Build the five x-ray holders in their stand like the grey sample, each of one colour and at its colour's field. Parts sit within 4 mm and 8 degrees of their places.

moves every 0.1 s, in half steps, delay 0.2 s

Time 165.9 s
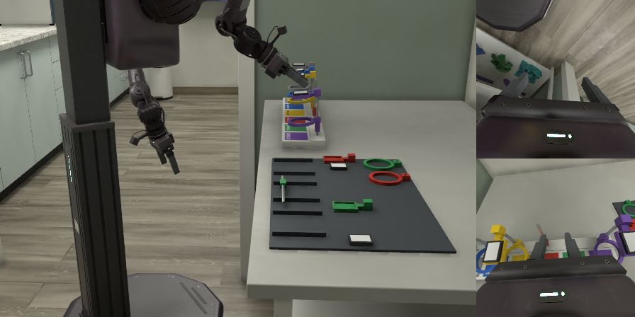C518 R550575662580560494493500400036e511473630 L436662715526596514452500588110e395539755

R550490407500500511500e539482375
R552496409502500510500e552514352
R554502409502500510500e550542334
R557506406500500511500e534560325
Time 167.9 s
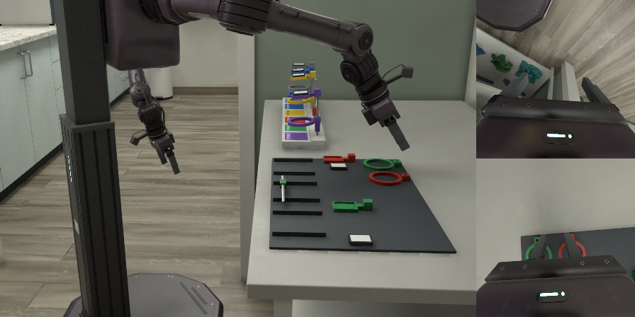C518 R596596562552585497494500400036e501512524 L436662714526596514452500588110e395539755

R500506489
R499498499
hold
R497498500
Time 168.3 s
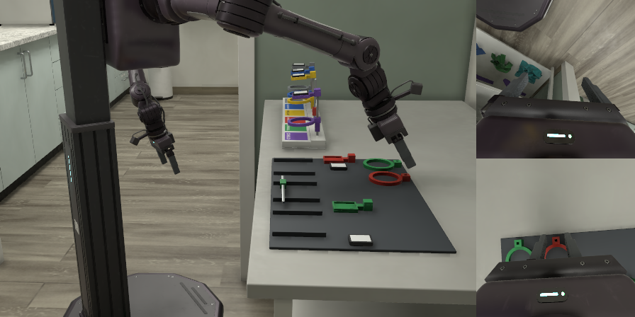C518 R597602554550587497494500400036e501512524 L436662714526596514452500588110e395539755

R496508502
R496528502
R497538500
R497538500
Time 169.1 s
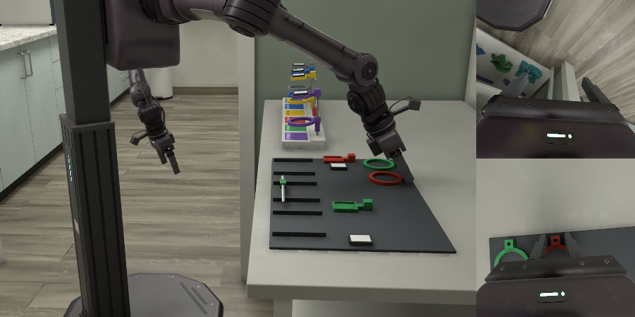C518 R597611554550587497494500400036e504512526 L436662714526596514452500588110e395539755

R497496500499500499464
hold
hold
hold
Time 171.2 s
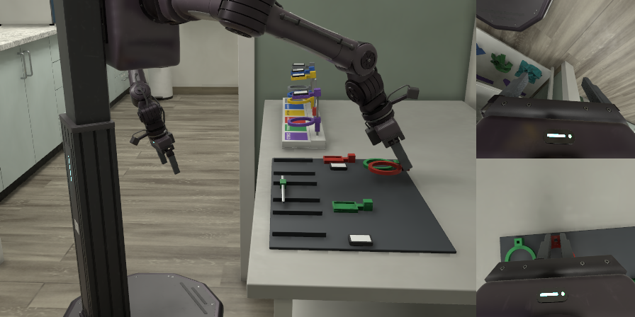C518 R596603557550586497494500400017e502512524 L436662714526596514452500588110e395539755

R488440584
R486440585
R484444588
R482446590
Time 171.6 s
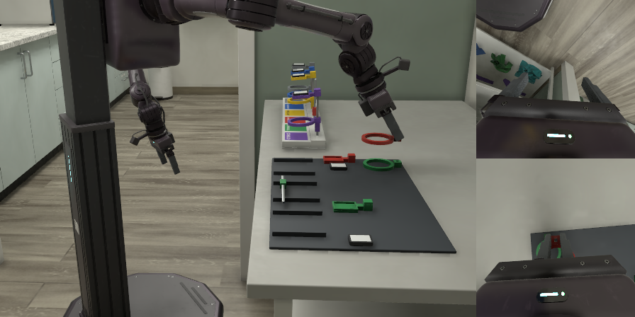C518 R594590574550586496493500400017e506509527 L436662714526596514452500588110e395539755

R484448591
R483450593
R481454591
R478458591
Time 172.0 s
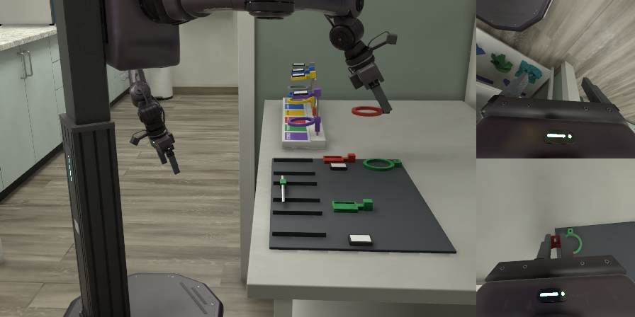C518 R591578593550586496493500400017e515505536 L436662714526596514452500588110e395539755

R474462593e543460575
R468468596e536442582
R463476596e528432588
R457484594e521440593
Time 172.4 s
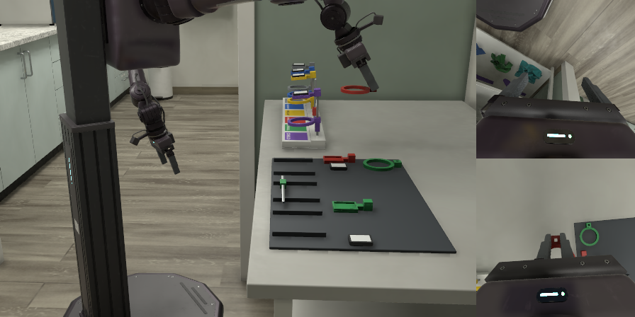C518 R587569614550586496493500400017e525498550 L436662714526596514452500588110e395539755

R454490591501500501500e512444596
R450496590e509462593
R448502588e505472595
R445508586e500474600
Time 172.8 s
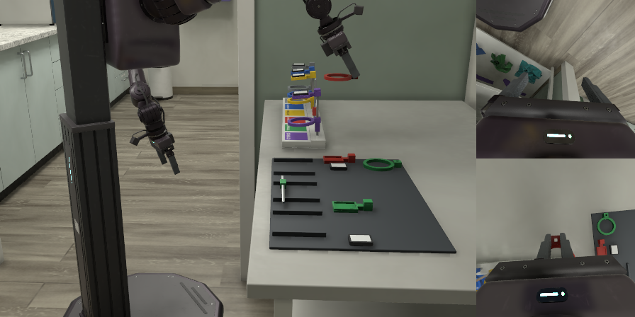C518 R578565635550586496493500400017e529484569 L436662714526596514452500588110e395539755

R443508586e496482599
R441512584e487482600
R444516579e483490596
R448514571e484502586
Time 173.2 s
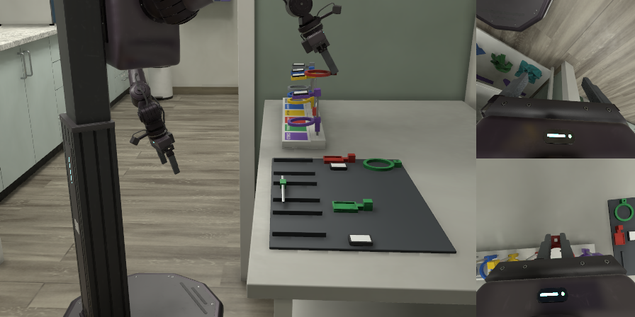C518 R566567655550587496493500400017e529478590 L436662715526596514452500588110e395539755

R455512554e481500567
R470508535e479492552
R485504516e487494529
hold
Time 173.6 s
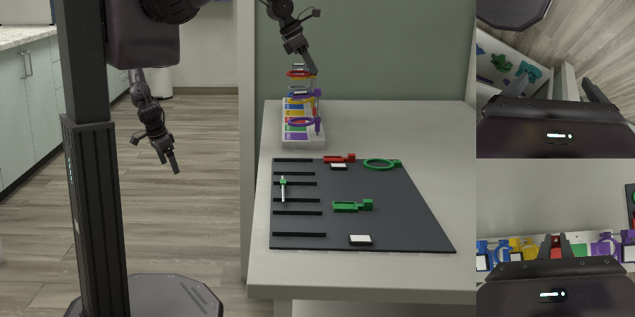C518 R555570671550587496493500400017e525477608 L436662715526596514452500588110e395539755

hold
hold
hold
hold
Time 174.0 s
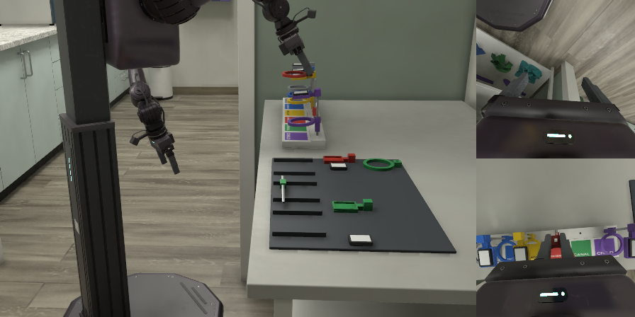C518 R553571673550587496493500400017e524475612 L436662714526596514452500588110e396539755

hold
R500498494
hold
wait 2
R508500497
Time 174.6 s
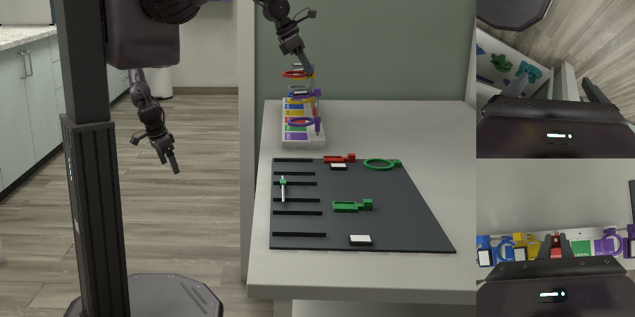C518 R553571673550587496493500400017e524475611 L436662715526596514452500588110e395539755

R518502495500502500500
R521504495
R520504496
R511508497
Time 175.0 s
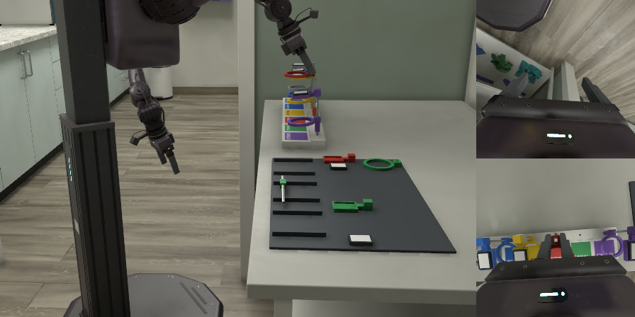C518 R555571673550587496492500400017e524476611 L436662715526596514452500588110e395539755

R500514497
R497518497
R500520497
R500514497
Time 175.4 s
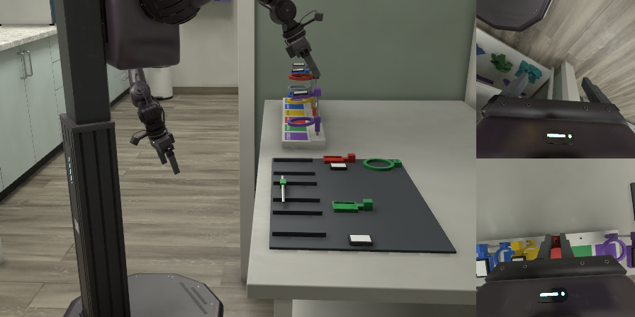C518 R558573673550587496492500400017e525477611 L436662715526596514452500588110e395539755

hold
hold
hold
R500514497
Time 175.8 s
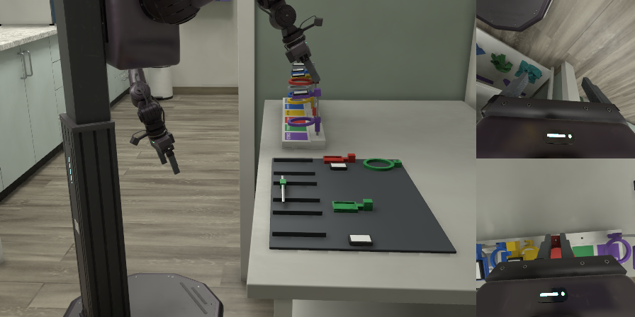C518 R558577673550587496492500400017e525479612 L436662715526596514452500588110e395539755

R500534497
R500550497
R500556497
R498556496
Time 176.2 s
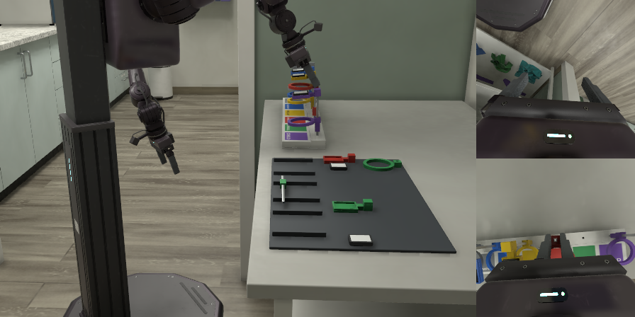C518 R558582673550587496492500400017e526481613 L436662715526596514452500588110e395539755

R497550497
R497538497e507534507
R500524497501500499519e507528501
R500510497e504518501
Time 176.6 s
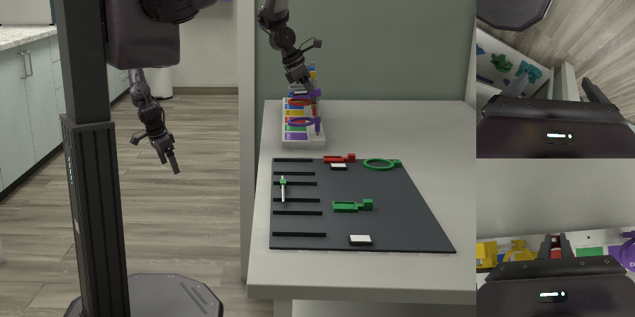C518 R558594673550587496492500400017e528489616 L436662715526596514452500588110e395539755

R499502499500500500500
hold
hold
R500498497
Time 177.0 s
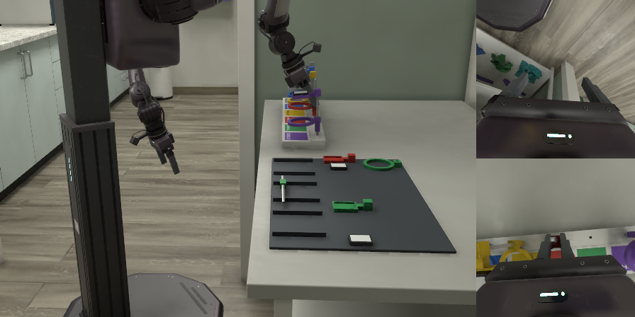C518 R558596673550586496492500400023e529492616 L436662714526596514452500588110e395539755

hold
hold
hold
hold
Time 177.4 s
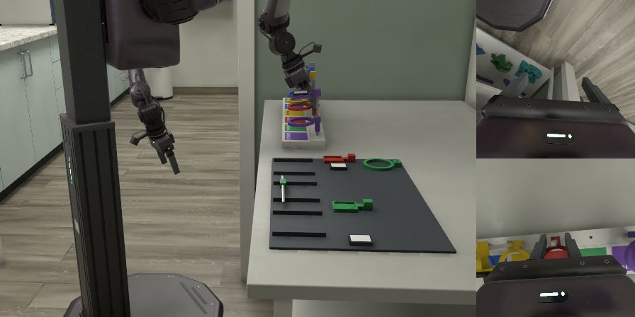C518 R558596673550586496492500400036e529493616 L436662715526596514452500588110e395539755

R483486498
R465474497
R446466491500500503500
R434464477499500507500
R429474453501500514500
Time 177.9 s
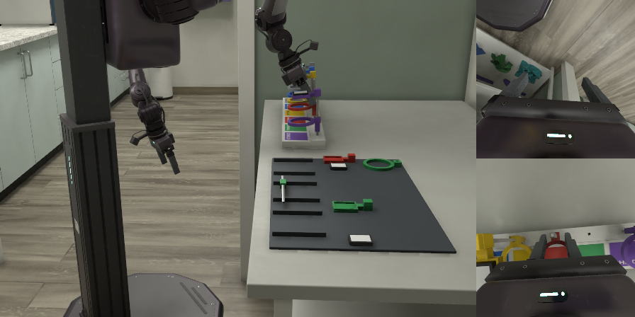C518 R555593673550586496492500400036e528491616 L436662715526596514452500588110e395539755

R431488431504500520500
R436498416502500521500e518488421
R440502409501500523500e514492417
R448506406501500520500e512500408
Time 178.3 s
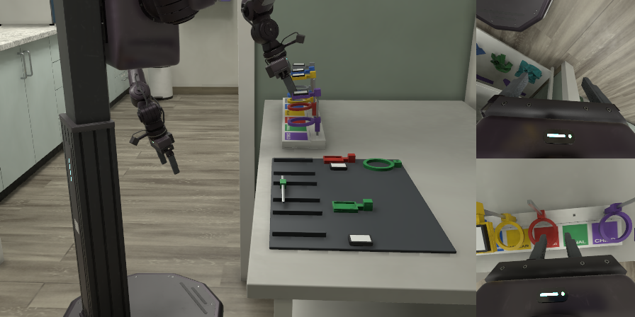C518 R540588664542591497492500400036e530486606 L436662715526596514452500588110e395539755

R456510403501500517500e507506403
R462512400501500517500e500512397
R468514399501500514500e493514393
R476516396499500513500
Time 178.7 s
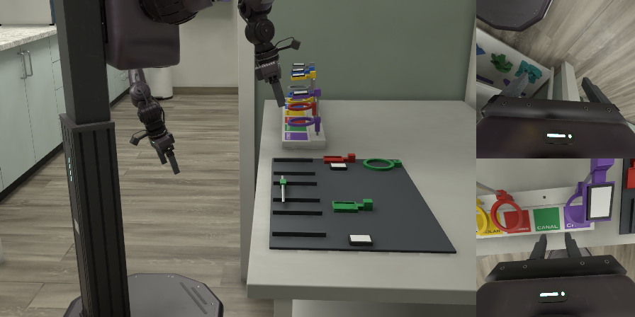C518 R528589644528596498493500400036e532486586 L436662715526596514452500588110e395539755

R486516397499500513500
R504518401500500511500e456550364
R522518403500500511500e439560365
R536520405500500511500e427568378
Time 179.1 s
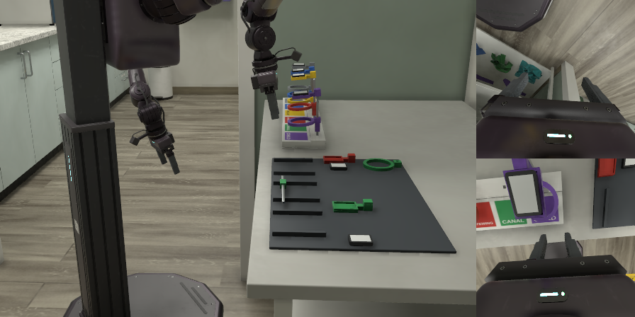C518 R523592622518598498493500400036e528490560 L436662714526596514452500588110e395539755

R547518413502500510500e425562404
R558518417500500508500e438544435
R565516424499500507500e457530458
R569516428499500507500
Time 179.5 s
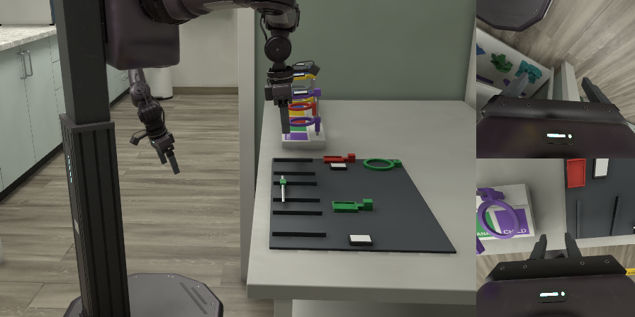C518 R531597601510600500493500400036e513504533 L436662714526596514452500588110e395539755

R572516433499500507500
R574514440500498506500
R569512446500498506500
R555508458
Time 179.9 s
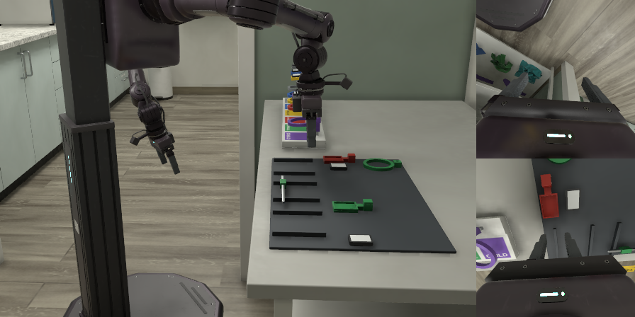C518 R546601585504600500493500400036e506509527 L436662714526596514452500588110e395539755

R539504473
R518502487500500500500
hold
hold
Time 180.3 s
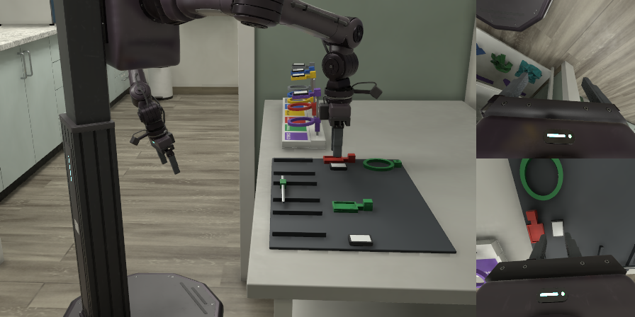C518 R559603576501600500494500400036e508508529 L436662714526596514452500588110e395539755

hold
hold
hold
hold
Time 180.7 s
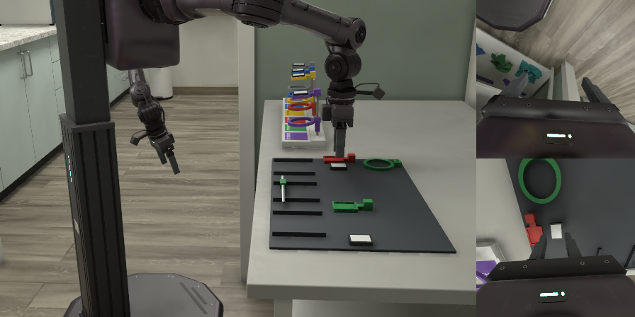C518 R559603576500600500494500400036e508508529 L436662714526596514452500588110e395539755

R497498503
hold
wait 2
R498516496500502500500
R498534493
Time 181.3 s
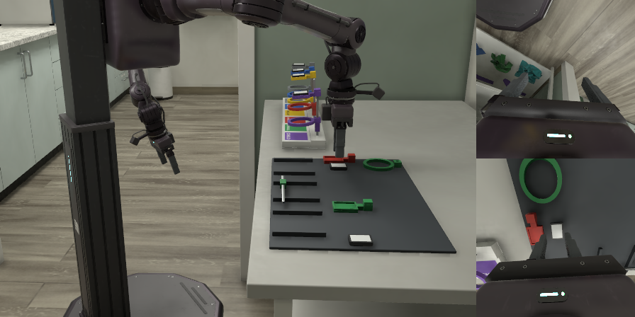C518 R559603576500600500494500400036e509508529 L436662714526596514452500588110e395539755

R498538496
R499530499500500500500
R497516500
hold
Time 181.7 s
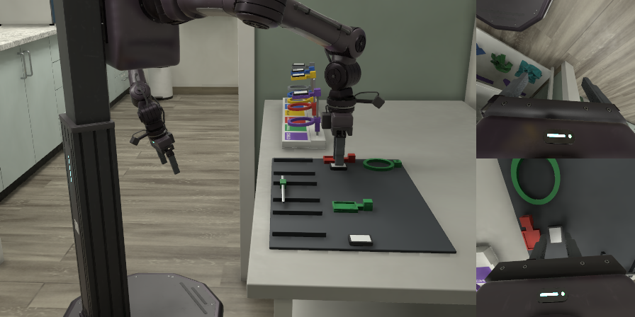C518 R559609575500600500493500400036e510509530 L436662714526596514452500588110e395539755

hold
R497498500500500500490
hold
hold
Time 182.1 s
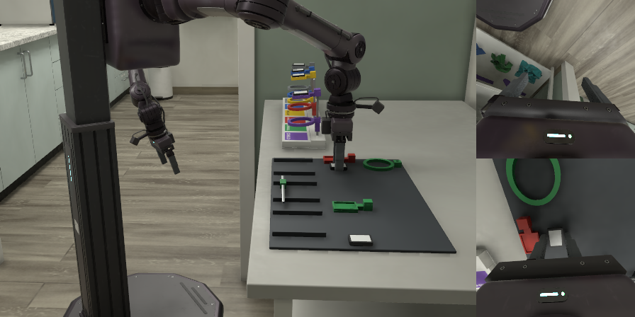C518 R559611575500600500493500400036e510509531 L436662714526596514452500588110e395539755

hold
hold
hold
R499480501
R498464509
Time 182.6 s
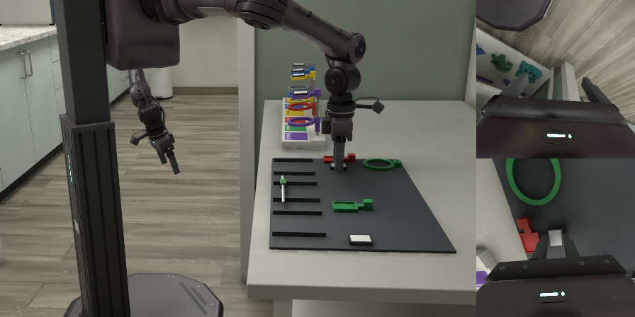C518 R559611575500600500493500400030e511509531 L436662714526596514452500588110e395539755

R496468534
R492482556
R492498558500498500500
R495508547
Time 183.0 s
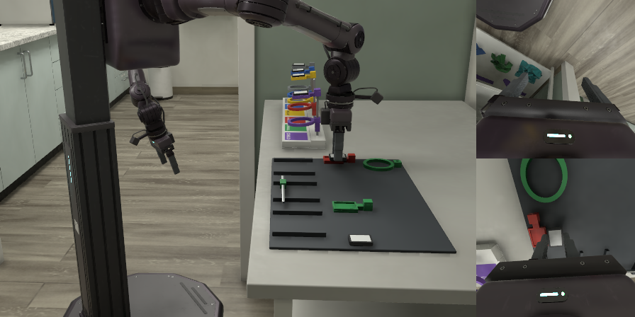C518 R559606580500600500493500400030e511508531 L436662714526596514452500588110e395539755

R495508528
hold
hold
hold
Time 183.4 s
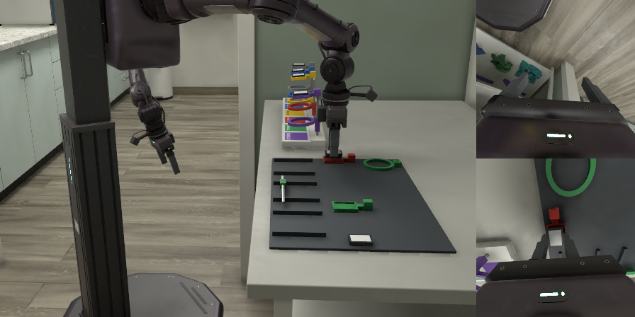C518 R558607589500600500494500400030e516507536 L436662714526596514452500588110e395539755

hold
hold
R499504499
R500512497
R500514497500500497500
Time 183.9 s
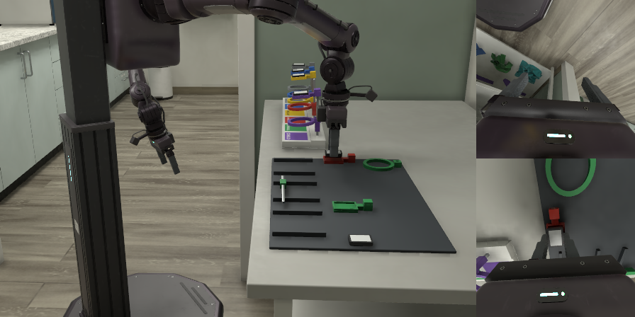C518 R558607589500600500494500400030e516507536 L436662714526596514452500588110e395539755

R499510499
hold
hold
R497500500500500500510
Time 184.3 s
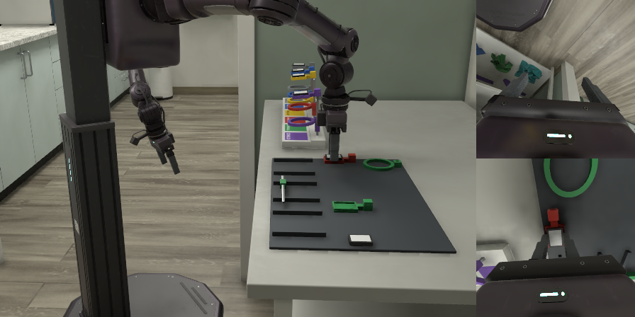C518 R558610588501600500494500400030e516508537 L436662714526596514452500588110e395539755

R499500499500500500505
hold
hold
R497496500
R497480500
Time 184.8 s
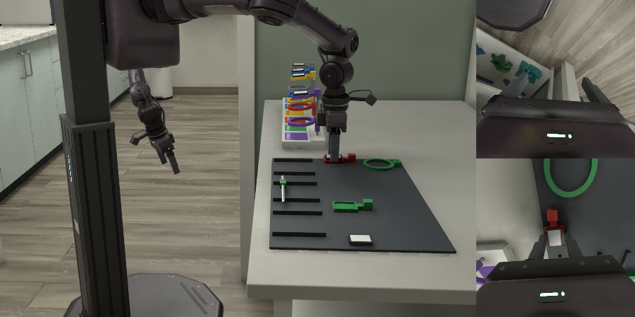C518 R558610588501600500494500400035e516508537 L436662714526596514452500588110e395539755

R500466500
R504468498500500492500
R510478498499500483500
R515488498498500476500
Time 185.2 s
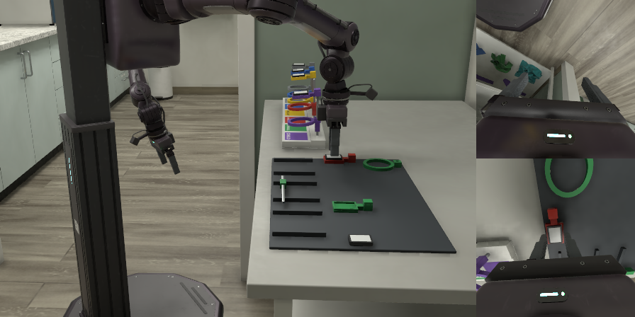C518 R559606588502600500494500400035e515507536 L436662714526596514452500588110e395539755

R523494499497500470500
R528496499499500466500
R528496499497500465500
R525496499497500465500
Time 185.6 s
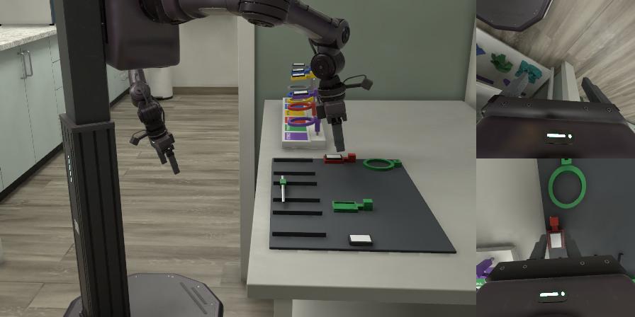C518 R563603588521598499494500400035e512508532 L436662714526596514452500588110e395539755

R523494499497500468500
R515494498499500475500
R510496498501500482500
R506498500
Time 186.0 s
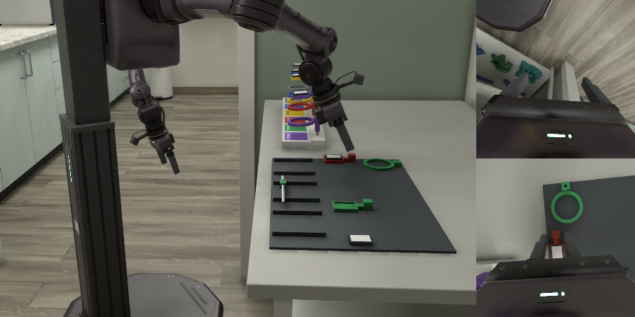C518 R569603588545589497493499400035e508510528 L436662714526596514452500588110e395539755

R500498500500500497500
hold
hold
R499516499
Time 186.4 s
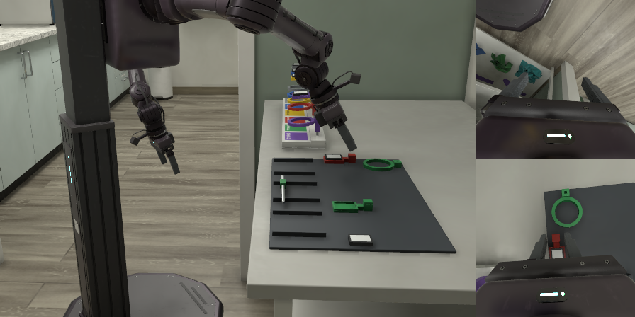C518 R570602588550587497493500400035e506511527 L436662714526596514452500588110e395539755

R500532500
R500536500
R500528500
R499516499
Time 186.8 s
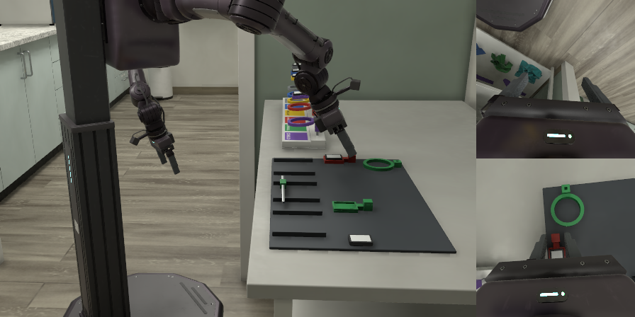C518 R570607588550587497493500400035e507511528 L436662714526596514452500588110e395539755

hold
hold
R497498500500500500465
hold
hold
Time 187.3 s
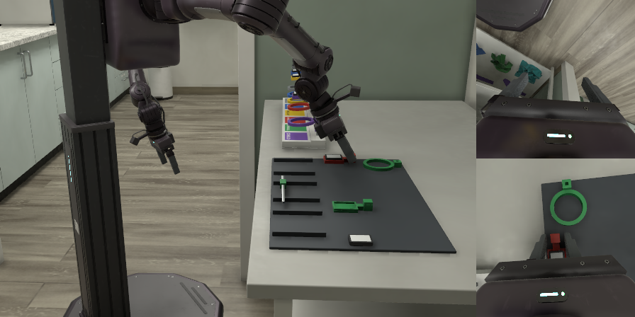C518 R570610587550587497493500400035e509511529 L436662714526596514452500588110e395539755

hold
hold
hold
hold
hold
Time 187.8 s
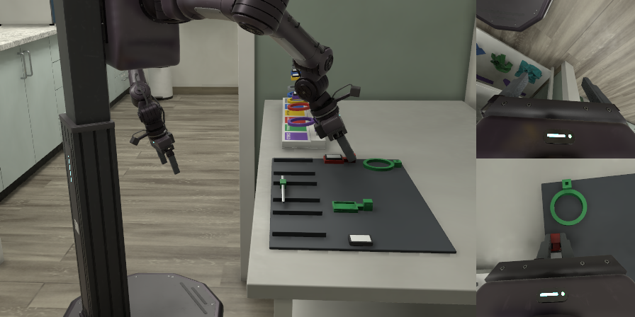C518 R570610588550587497493500400018e509511529 L436662714526596514452500588110e395539755

R497476500
R496450502
R495424506
R492404514
R490396523
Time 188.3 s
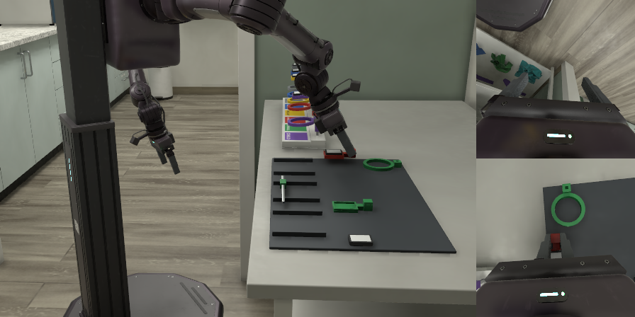C518 R570605588550587497493500400017e507511528 L436662714526596514452500588110e395539755

R489398533
R485408552
R480418569
R478432586e568448571
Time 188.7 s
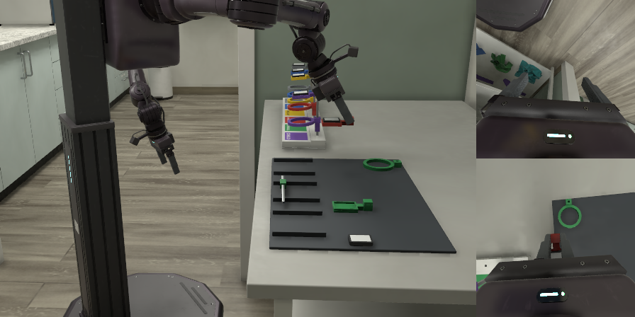C518 R568584593550587497494500400017e506509528 L436662714526596514452500588110e395539755

R476442594e566422588
R474452596e555410600
R474460599e540406607
R474472602e527408618
